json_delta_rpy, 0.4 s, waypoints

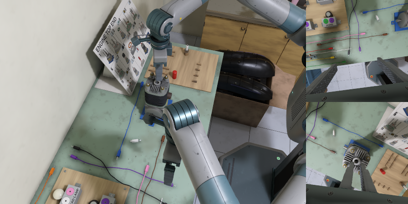R 654 23 1065, 0 0 -100, 32 -95 0, 19. L 505 375 1101, 0 0 -100, 1 -100 0, 128. Base. Camera 466 737 1924, 16 -55 -82, -96 -29 0

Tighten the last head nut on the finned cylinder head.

{"right": {"position": {"x": 34.8, "y": 34.1, "z": -18.2}, "rotation": {"roll": 0.1, "pitch": -0.6, "yaw": -4.4}}, "left": {"position": {"x": 0.4, "y": 0.6, "z": -0.5}, "rotation": {"roll": -0.1, "pitch": 0.0, "yaw": 0.0}}}
